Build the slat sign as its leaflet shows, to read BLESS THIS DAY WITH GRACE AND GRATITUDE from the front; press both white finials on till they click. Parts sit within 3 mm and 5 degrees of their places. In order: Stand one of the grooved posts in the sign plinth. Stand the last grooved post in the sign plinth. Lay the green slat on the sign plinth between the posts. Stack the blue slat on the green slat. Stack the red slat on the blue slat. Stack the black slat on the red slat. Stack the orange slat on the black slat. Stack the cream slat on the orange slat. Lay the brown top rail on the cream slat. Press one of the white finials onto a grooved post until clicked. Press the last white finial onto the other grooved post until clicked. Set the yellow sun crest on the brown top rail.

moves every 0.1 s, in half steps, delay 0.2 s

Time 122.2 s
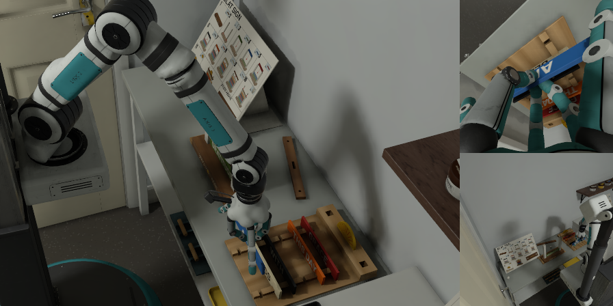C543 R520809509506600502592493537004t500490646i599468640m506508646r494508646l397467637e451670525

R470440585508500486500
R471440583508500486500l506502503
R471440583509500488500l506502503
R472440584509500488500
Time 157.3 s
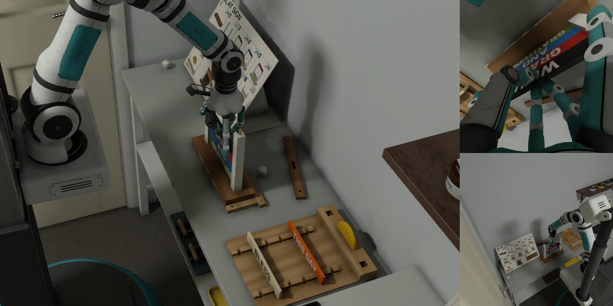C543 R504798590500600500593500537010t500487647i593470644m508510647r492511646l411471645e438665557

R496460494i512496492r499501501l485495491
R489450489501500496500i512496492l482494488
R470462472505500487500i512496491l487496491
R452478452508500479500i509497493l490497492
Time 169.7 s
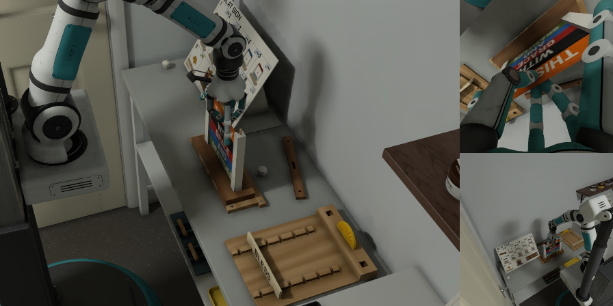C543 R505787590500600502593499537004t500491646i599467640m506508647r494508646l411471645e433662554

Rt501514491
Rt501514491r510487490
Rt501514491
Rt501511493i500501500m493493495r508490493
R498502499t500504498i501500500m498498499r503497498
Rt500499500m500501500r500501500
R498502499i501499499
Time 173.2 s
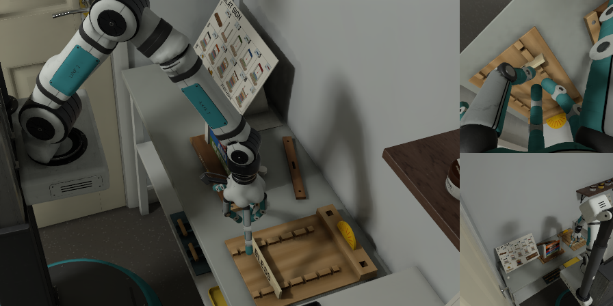C543 R520809518506600503592494538015t500485647i609465632m509513646r491512646l387463629e451670529

R536542450496500505500
R521536472
R506526489
R498512499
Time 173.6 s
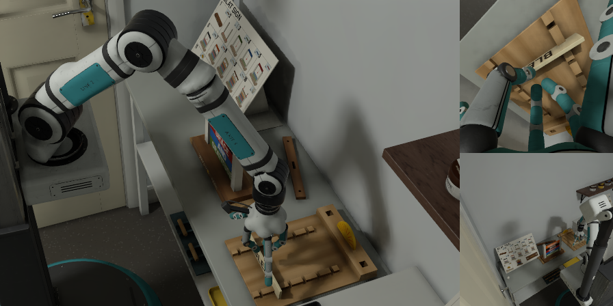C543 R531819503500600501592500538015t500485647i609465632m509513646r491512646l387463629e464682522

R497502501
hold
hold
hold
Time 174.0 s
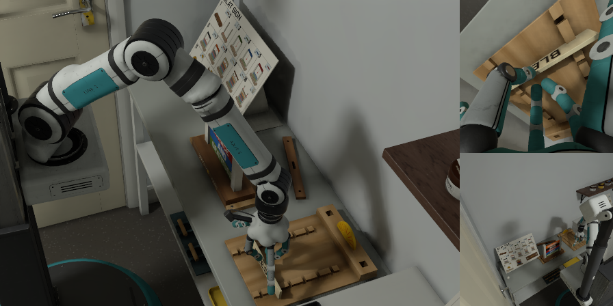C543 R532823502500600500592500538015t500485647i609465632m509513646r491512646l387463629e466685520

hold
R497498503
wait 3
R500504500
R501512498500502500500
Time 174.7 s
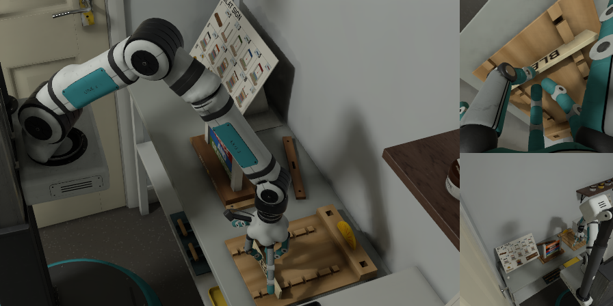C543 R532823502500600500592500538015t500485647i609465632m509513646r491512646l387463629e466684521

R501520498
R500526500
R500522500
R498514499500500500500
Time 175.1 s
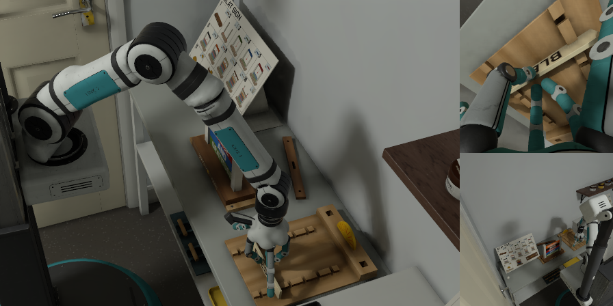C543 R532826502500600500593500537015t500485647i609465632m509513646r491512646l387463629e467686520

R498506499
hold
hold
hold
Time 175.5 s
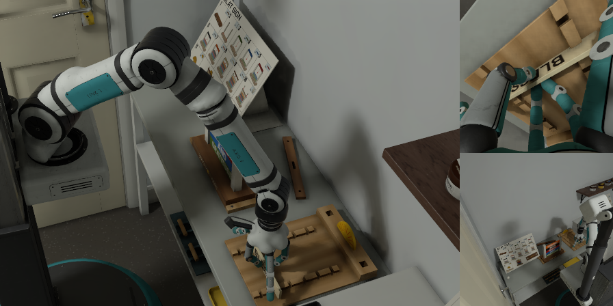C543 R532829502500600500593500537015t500485647i609465632m509513646r491512646l387463629e469689520

R497498501t500504500m499498501r501498501
Rt500505500m498497501r502496501
Rt500506500m497496500r503496500
Rt500506499m496495499r504495499
R497498501t500501499m496495499r501498499
R497496501t500504498m498497498r503496498
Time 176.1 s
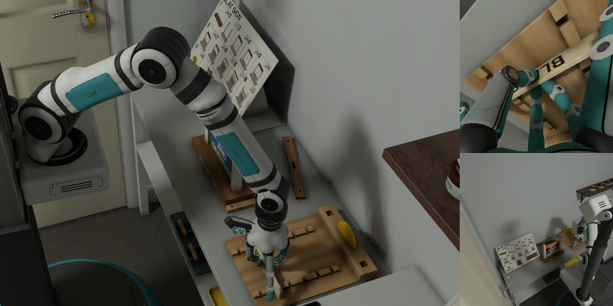C543 R532829502500600500593500537009t500489647i609465632m508511647r492510648l387463629e469689520

R500484500t500510494i501499499m495493495r506492494l503501503
R500470500t500517490i498500502m493490491r509488491l506502505
R498448499t500517489i495501504m491488491r510487490
R493432506501500498500i493502505l506502505
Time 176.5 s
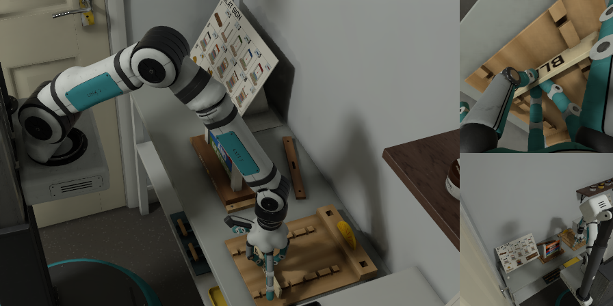C543 R532828502500600500593500537006t500490647i609465633m507509647r493509647l387463629e469688520

R480436524503500493500i494502505l506502505
R464446544503500486500i494502505l506502505
R451450561505500482500i494502504l506502504
R443450570506500479500i497501502l506502504
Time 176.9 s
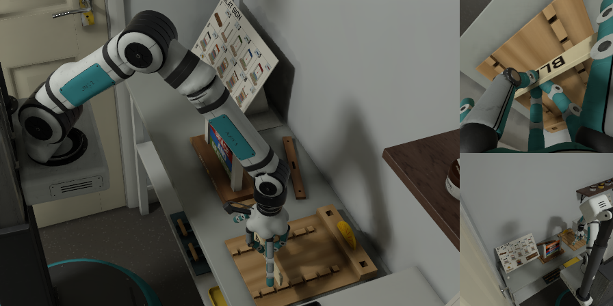C543 R531816504503600501593497537004t500491646i603466637m506509646r494509647l394465635e461679522

R439450575507498477500i498501501l505502503
R439450575507498477500i497501501r509487491l506502504
R441448576506500479500
R445448577507500481500i496501502l504502502
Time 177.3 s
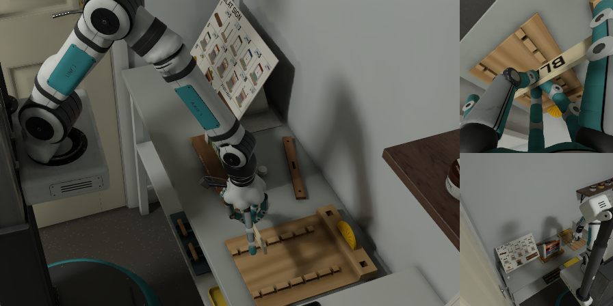C543 R520805520519598504591481537004t500491646i598468641m506509646r494509647l402468640e444666530

R450448580506498483500i495502503l502501501
R456448582508498486500i494502503
R463446585508500490500l502501501
R469446587507500494500
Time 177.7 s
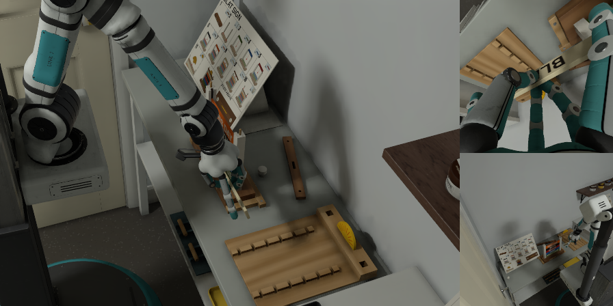C543 R508794537534594508587466537004t500491646i594469643m506509646r494509647l407470644e422657537

R477446590507498498500
R483444590506498500500
R485444589506500500500l502500501
R485444589507500503500
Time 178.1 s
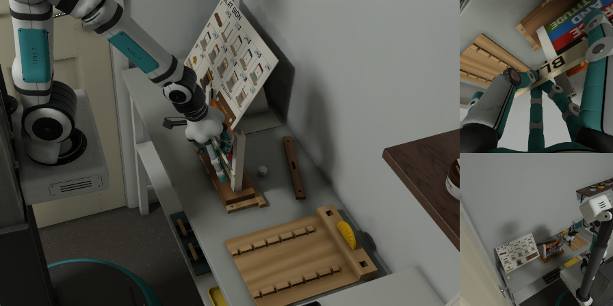C543 R501782557539591512584459535004t500491646i589471645m506509646r494509647l408471644e404655539

R488446587507498503500
R489450584506498502500
R495468569506500502500
R502488550
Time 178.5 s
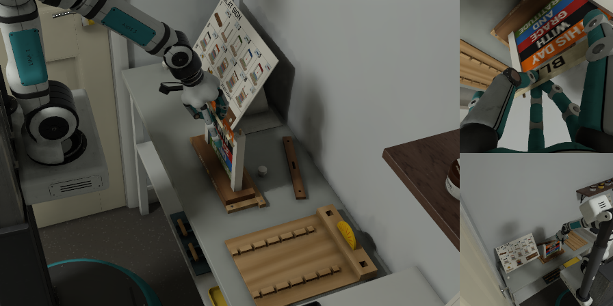C543 R498770577539591516584458534004t500491646i589471645m506509646r494509647l410471645e396655536

R510508530
R514518514
hold
R503502497
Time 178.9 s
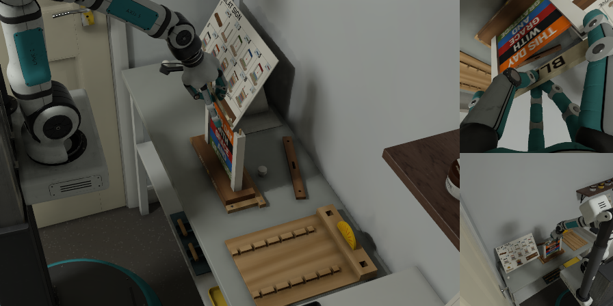C543 R498767589538591518585458533004t500491646i589471645m506509646r494509647l410471645e399655537

hold
hold
hold
hold
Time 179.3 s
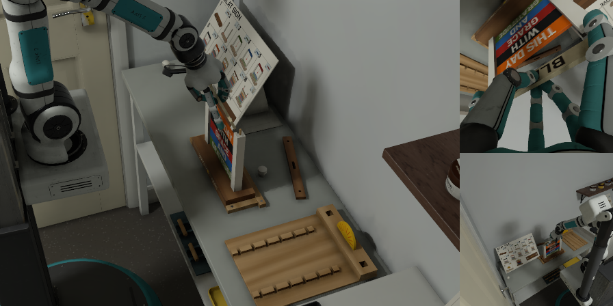C543 R499769589538591518585458533004t500491646i589471645m506509646r494509647l410471645e401655538

hold
R500500496
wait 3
R505502498501500496500
R511506500502500494500
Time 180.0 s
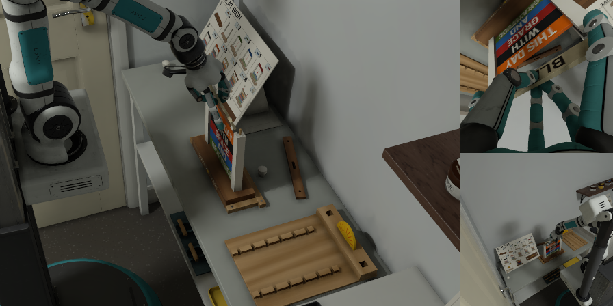C543 R499769589538591518585458533004t500491646i589471645m506509646r494509647l410471645e401655538

R511508500
R508508501
R503508499
R501508498
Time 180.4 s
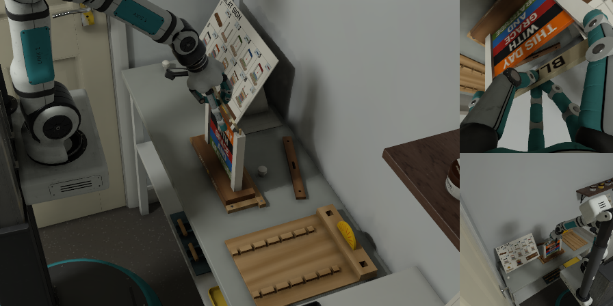C543 R501770589540590519584456532004t500491646i589471645m506509646r494509647l410471645e402655539

R500504494499500497500
R501502492
R500502494496500499500
R501502498494500500500
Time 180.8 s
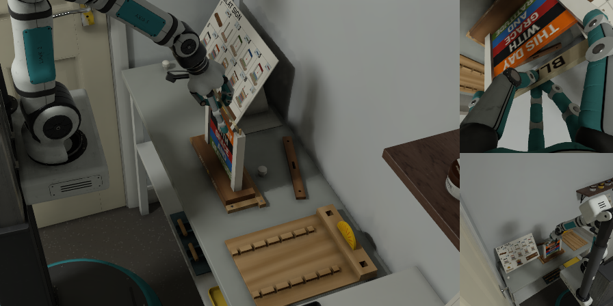C543 R502772589541589518583455533004t500491646i589471645m506509646r494509647l410471645e404655540

R500502500493500506500t500515490m493488491r508486490
R500500500492500514500
R506498500490500522500
R507500503489500530500
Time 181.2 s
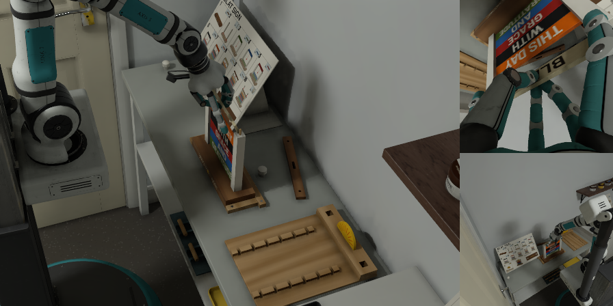C543 R502773589538591514585460535004t500491646i589471645m506508646r494508647l410471645e405655541

R509502504487500534500
R511504504487500534500
R511508504489500528500
R510512502491500522500
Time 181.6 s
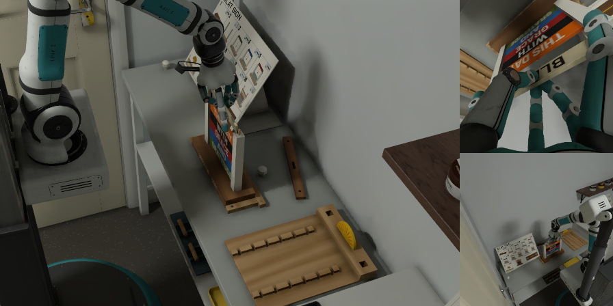C543 R503773590516599506591483538004t500491646i589471645m506508646r494508646l410471645e415656546

hold
R499500497499500504500
R497498497
hold
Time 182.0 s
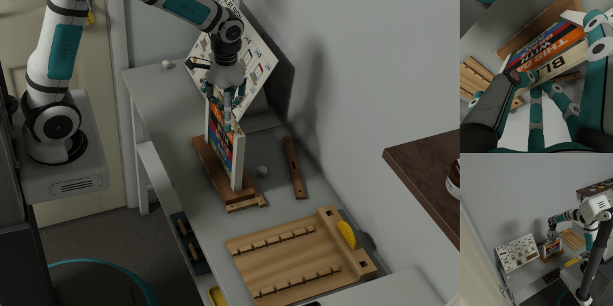C543 R504775590503600500592497538004t500491646i589471645m506508646r494508646l410471645e425659551

hold
R499504497
R499510497
R499516497
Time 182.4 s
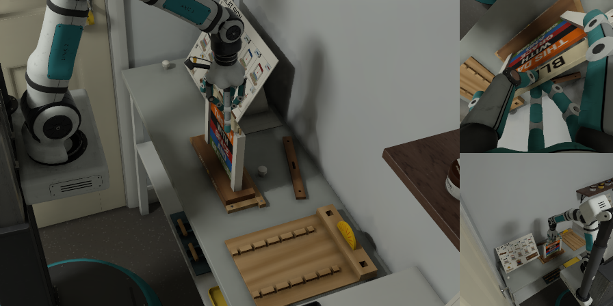C543 R504776590502600500592498538004t500491646i589471645m506508646r494508646l410471645e426659551

R499518497
R499516497
R499512497
R497506497
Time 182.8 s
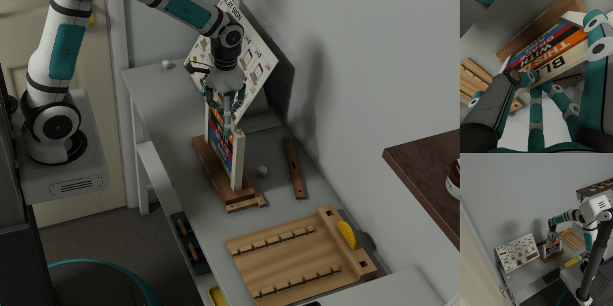C543 R504780590502600500592498538004t500491646i589471645m506508646r494508646l410471645e428659552

hold
hold
R499500497
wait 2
Rt500508496m496494497r504493496
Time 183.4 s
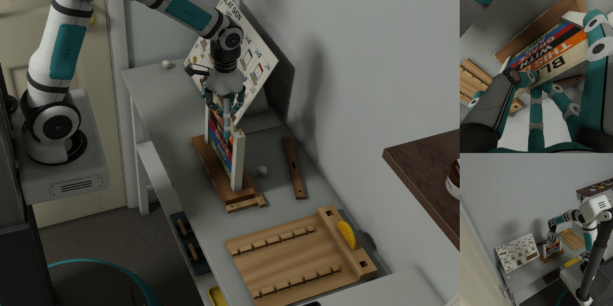C543 R504781590502600500592498538005t500490647i589471645m506509646r494508647l410471645e428660552

R498500499t500501500m500499500r500499500
Rt500499500m500501500r500501500
Rm500501499r500501499
Rt500499499m501501499r500501499
Rr499501499
R499496497t500495499i502500499m503503500r497503500l498500499
R500492496t500490499i512496493m505507500r495506500l488496493
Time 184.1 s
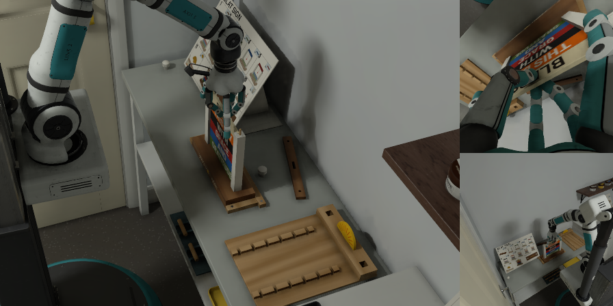C543 R504781591502600500592498538009t500488647i589471645m507510646r493510646l410471645e428660552

R500482496t500488500i516495491m507509501r494509501l484495490
R500472496t500488501i516495490m507511501r493510501l484495489
R501458498501500496500t500491501i512496491m506509501r494509501l489496491
R503448497503500493500m503505500r496506500l491497493
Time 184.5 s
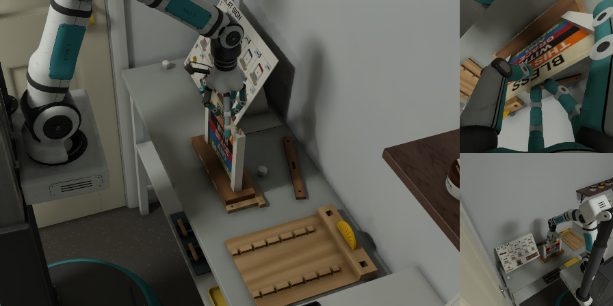C543 R504779590502600500592498538026t500478646i602467638m512517646r488516646l399467639e428659552

R510458497508502486500i507497493l494498495
R518476498511502476500
R525486497513504471500i507498494
R531490497517504468500i506498494l499500499
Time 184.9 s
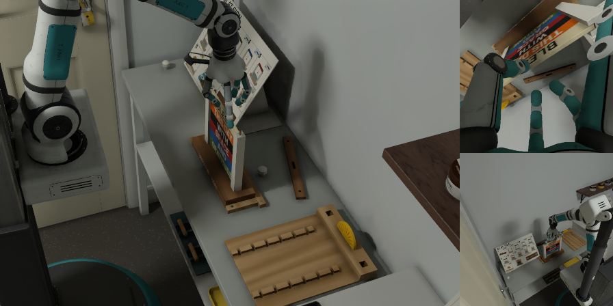C543 R506770591511599504592488537041t500471647i608465634m517523646r483523647l388464630e421657549

R537496499517504468500i504499496
R542508501514506473500i503499497
R553530501509508486500i502499498
R562554500503510499500
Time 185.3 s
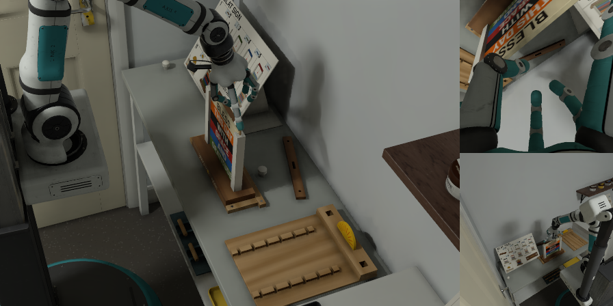C543 R515769591534593514588463531042t500471647i610464631m517523646r483523647l387464629e416656545

R568572502498510510500i503499497
R568582502495510518500
R568584502494510521500
R566582502494510521500
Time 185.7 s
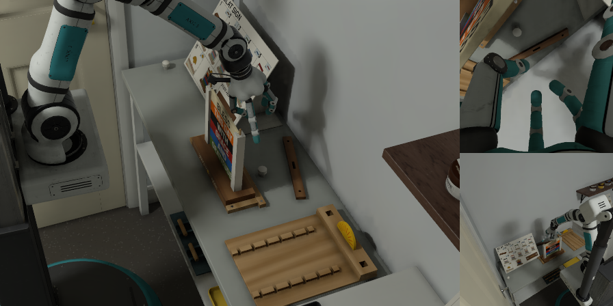C543 R529782592533594513590465524042t500471647i611464631m517523646r483523647l387464629e430660551

R566582502494512521500
R566582502492512521500
R566584502493510519500
R566582502495510519500
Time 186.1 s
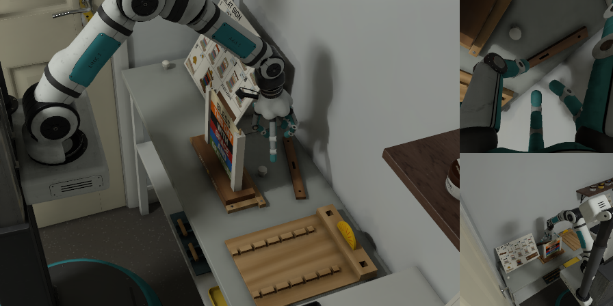C543 R544801592516598506597483518042t500471647i612464630m517523646r483523647l387464629e455675559

R557580502495508518500
R544574502497506514500
R524554498498504506500
R508532497500502500500
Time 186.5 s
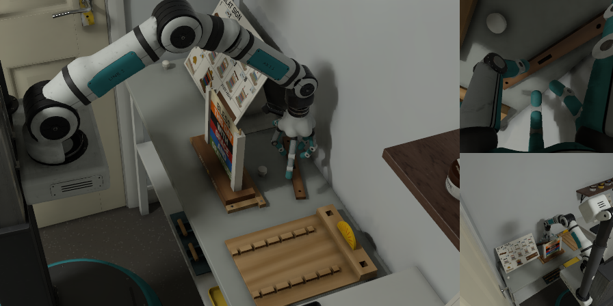C543 R557820593501600500599499512042t500471647i612464630m517523646r483523647l387464629e474698564

R501512498
hold
R498498499
R498498499
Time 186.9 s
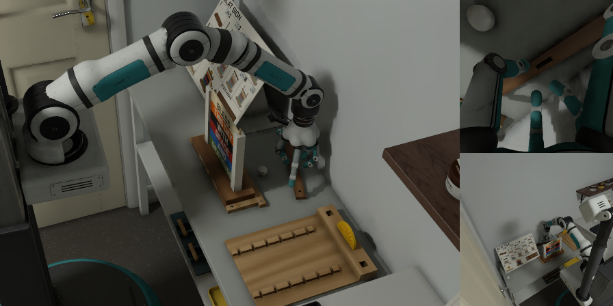C543 R559826593500600500599500510042t500471647i612464630m517523646r483523647l387464629e479707565

hold
hold
R499508497
R499518497
R501528498500502500500
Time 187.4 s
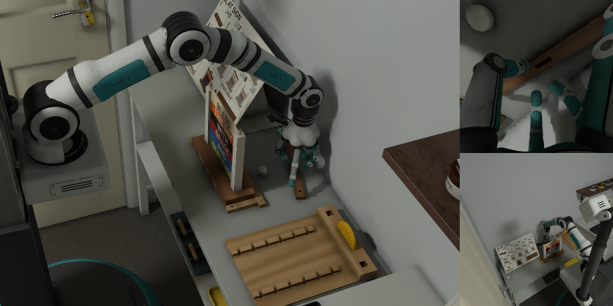C543 R559827593500600500599500510042t500471647i612464630m517523646r483523647l387464629e479707565

R500534500
R498530499
R497520497
R499508497
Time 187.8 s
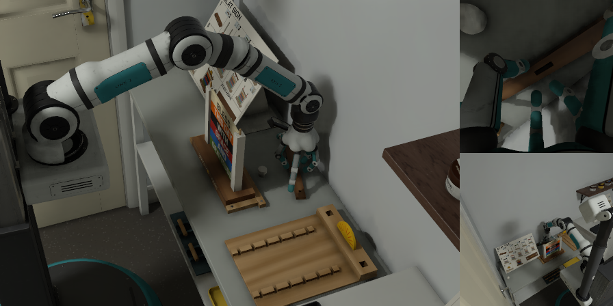C543 R559833593500600500600500509042t500471647i612464630m517523646r483523647l387464629e480711566

hold
hold
R498498499t500502500i501500499m499499500r501498500
Rt500505500m497496500r503496500
R498498499t500505500
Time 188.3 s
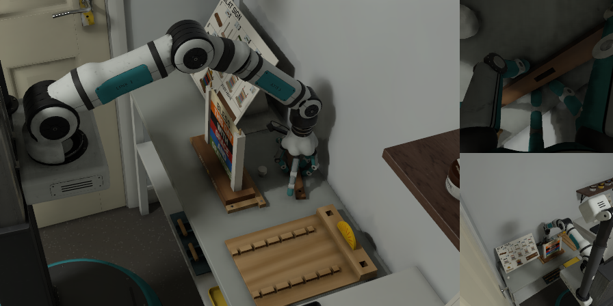C543 R559836593500600500600500509042t500471647i612464630m517523646r483523647l387464629e481713566

Rt500505500m497496500r503496500
Rt500505500m497496500r503496500
Rt500506500m497496500r503496500
Rt500501500m500499500r501499500
